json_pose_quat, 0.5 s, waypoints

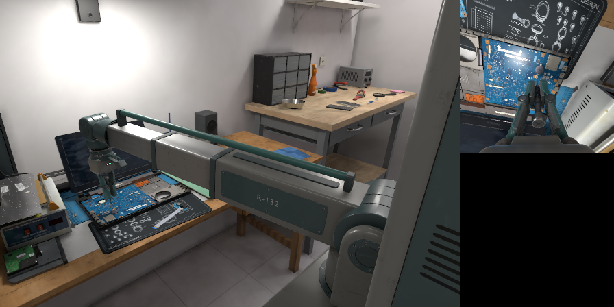R 806 166 85, -4 -3 -100, -27 96 -1, 10. Base. Camera -76 458 576, 67 -63 -38, -68 -73 1
{"arm": {"position": [0.806, 0.166, 0.085], "rotation": [0.021, 0.135, -0.991, 0.010], "gripper": 0.010}, "base": [0.000, 0.000, 0.000]}

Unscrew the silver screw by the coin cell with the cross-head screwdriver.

{"arm": {"position": [0.802, 0.165, 0.077], "rotation": [0.029, 0.382, -0.924, 0.004], "gripper": 0.000}}
